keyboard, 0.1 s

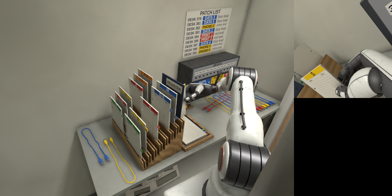R 220 559 890, -70 19 -69, -68 11 72, 3, tips 21 54 177, 34 78 179, 9 78 178, -14 57 93, -30 55 84. Base. Camera 705, -1 53 85, 100 1 0

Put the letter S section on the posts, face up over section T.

> x3 thumb 0 7 -3 index -1 0 -2 middle 0 0 -2 ring 0 0 -1 little 0 0 -1
